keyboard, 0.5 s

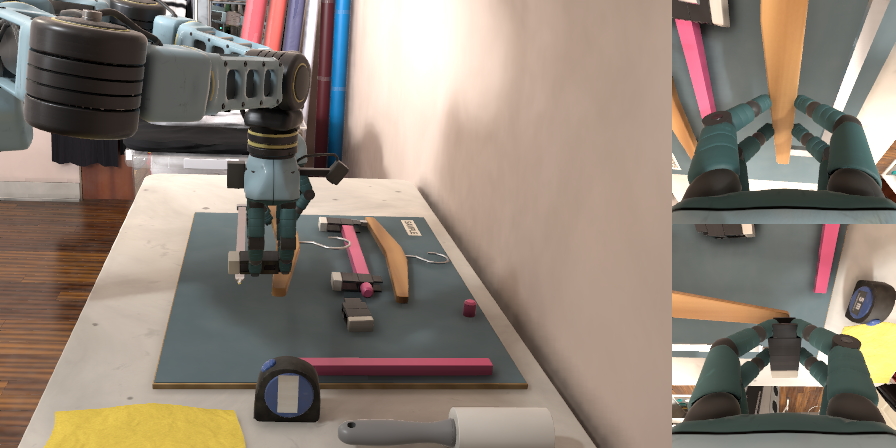R -63 361 949, 0 100 0, 13 0 -99, 10, tips 19 -12 129, 19 14 130, -19 20 130, -19 -19 130. L -72 394 1244, 0 100 -3, -98 0 -20, 20, tips 19 17 130, 19 -20 131, -19 -18 131, -19 15 131. Base. Camera 491, 2 31 95, 100 -5 0

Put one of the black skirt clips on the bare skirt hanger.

R> a21 f28 s1 x10 L> d1 w1 k1 x15
